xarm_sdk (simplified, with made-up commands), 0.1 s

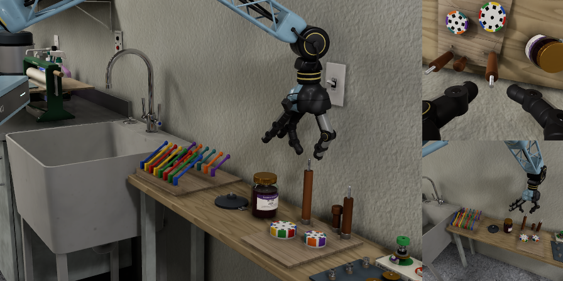R 938 -18 220, 6 3 -100, -61 79 -1, 39, tips 0 -32 176, 30 123 159, 0 30 178, -30 123 159. Camera 579 -1423 612, 7 96 -25, 100 -7 1
arm.set_servo_cartesian([938.1, -17.7, 220.2, -179.5, 3.8, -142.2])
arm.set_gripper_position(215)
arm.move_thumb(0.0, -32.1, 175.6)
arm.move_index(30.3, 122.7, 158.8)
arm.move_middle(0.0, 29.7, 177.7)
arm.move_ring(-30.3, 122.7, 158.8)

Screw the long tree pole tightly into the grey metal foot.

arm.set_servo_cartesian([938.5, -16.9, 215.0, -179.5, 3.8, -142.2])
arm.set_gripper_position(214)
arm.move_thumb(0.0, -31.9, 175.7)
arm.move_index(30.3, 124.7, 157.0)
arm.move_middle(0.0, 29.9, 177.6)
arm.move_ring(-30.3, 124.7, 157.0)
